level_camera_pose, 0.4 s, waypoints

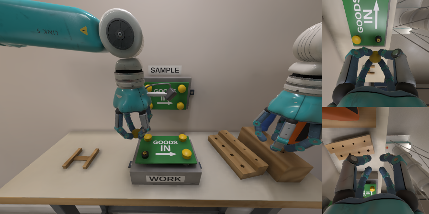R 283 189 203, 0 100 -1, -72 0 -70, 30, tips 0 -22 123, 22 0 124, 0 22 123, -21 0 123. L -65 182 233, 0 100 1, 70 1 -72, 22, tips 0 18 122, 18 0 122, 0 -18 123, -18 0 122. Base. Head 0 25. Camera 347, 0 42 91, 100 0 0
R571547301500600499428500430030t500500500i500500500m500500500r500500500 L484546308500600501570501428022t500500500i500500500m500500500r500500500 B500500500 E500500

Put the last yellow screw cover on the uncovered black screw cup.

R571547301500600499428500430031i500500499r499500499 L488551306501600500570499428007t500494497i489500495m500511495r511500495
